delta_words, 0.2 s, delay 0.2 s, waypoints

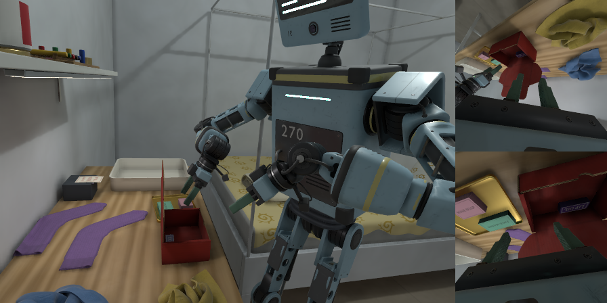R -120 400 925, -49 86 -13, 26 1 -97, 89. L 49 285 627, -63 71 33, -46 0 -89, 32. Base. Camera 523, 2 24 97, 100 -7 0

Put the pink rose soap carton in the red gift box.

R right 3 down 1 away 63 cw 1 L right 0 tipaway 0 B500500500
